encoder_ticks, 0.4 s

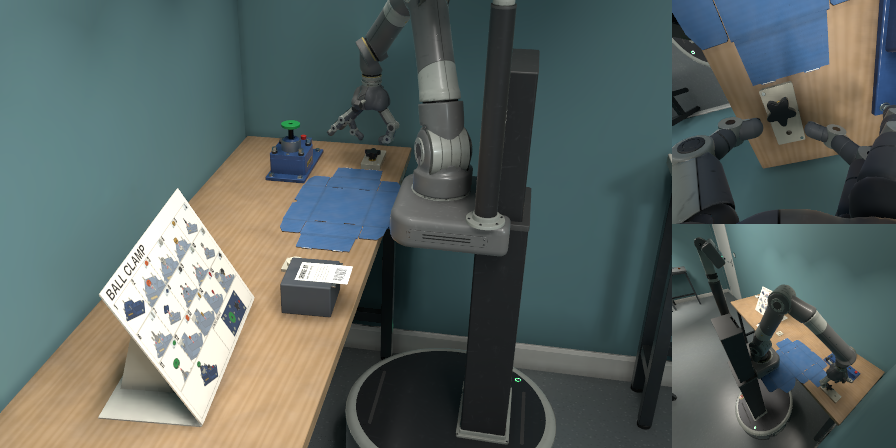R joints 64 19 7 112 -19 58 -53, 318 -410 82, 0 0 -100, 96 -30 0, 52, tips 0 -39 161, 30 125 157, 0 37 163, -30 125 157. Torso joints 665. Base. Camera -110 1823 953, 21 -87 -45, -97 -23 -1
2776,2262,2130,3321,1836,2708,1440,52,0,-39,161,30,125,157,0,37,163,-30,125,157,665,0,0,2048

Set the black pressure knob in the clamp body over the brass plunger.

2790,2296,2147,3340,1837,2645,1472,52,0,-39,161,30,125,157,0,37,163,-30,125,157,665,0,0,2048
